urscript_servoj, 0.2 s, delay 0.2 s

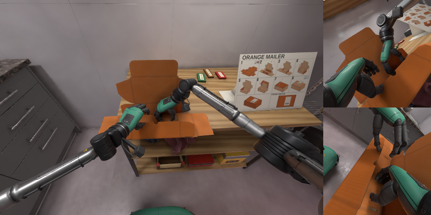R joints 57 27 -54 80 73 -75 -45, 527 -60 801, -1 -12 -99, 11 99 -12, 40, tips 15 19 124, 21 75 125, 4 73 126, -13 75 121, -28 77 109. L joints 28 48 -54 124 -15 -37 63, 492 43 859, 54 -27 -80, -71 37 -60, 40, tips 15 -22 124, 21 -76 126, 4 -77 125, -12 -78 121, -28 -79 109. Torso joints 234. Base. Head -4 38. Camera 142 -6 1287, 70 -5 -72, -7 -100 1
servoj([0.9993, 0.4713, -0.9425, 1.4031, 1.2806, -1.3006, -0.7941]) # right
rq_move(149) # right
set_thumb([0.015, 0.019, 0.124]) # right
set_index([0.021, 0.075, 0.125]) # right
set_middle([0.004, 0.073, 0.126]) # right
set_ring([-0.013, 0.075, 0.121]) # right
set_little([-0.028, 0.077, 0.109]) # right
servoj([0.4924, 0.8387, -0.9496, 2.1581, -0.2699, -0.6525, 1.0984]) # left
rq_move(149) # left
set_thumb([0.015, -0.022, 0.124]) # left
set_index([0.021, -0.076, 0.126]) # left
set_middle([0.004, -0.077, 0.125]) # left
set_ring([-0.012, -0.078, 0.121]) # left
set_little([-0.028, -0.079, 0.109]) # left
set_torso([0.234])
set_base([0.000, 0.000, 0.0000])
set_head([-0.0690, 0.6638])

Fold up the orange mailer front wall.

servoj([0.9994, 0.4574, -0.9581, 1.3750, 1.2677, -1.2998, -0.8005]) # right
rq_move(132) # right
set_index([0.021, 0.088, 0.126]) # right
set_middle([0.004, 0.075, 0.126]) # right
servoj([0.5106, 0.7978, -0.9562, 2.0636, -0.2748, -0.5989, 1.0909]) # left
rq_move(143) # left
set_thumb([0.013, -0.019, 0.124]) # left
set_base([0.000, 0.000, 0.0003])
